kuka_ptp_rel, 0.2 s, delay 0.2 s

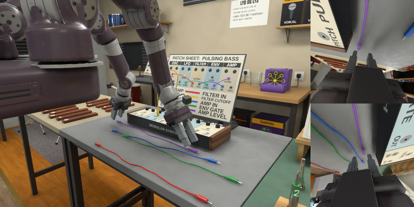R joints -14 53 51 53 -50 43 -28, 466 -205 45, 3 -53 -85, 100 -5 7, 32. L joints -8 51 57 47 -56 40 -35, 485 251 45, 8 53 -85, -100 4 -6, 32. Torso joints 823. Base. Camera -130 -599 363, 71 67 -25, 68 -73 -2

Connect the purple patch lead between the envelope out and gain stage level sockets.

R: PTP_REL {A1 0.23, A2 2.59, A3 -1.05, A4 -1.78, A5 0.00, A6 0.07, A7 -0.30}
R: GRIP(16.7)
L: PTP_REL {A1 0.00, A2 3.47, A3 -2.03, A4 -2.16, A5 0.66, A6 0.38, A7 -0.86}
L: GRIP(16.7)
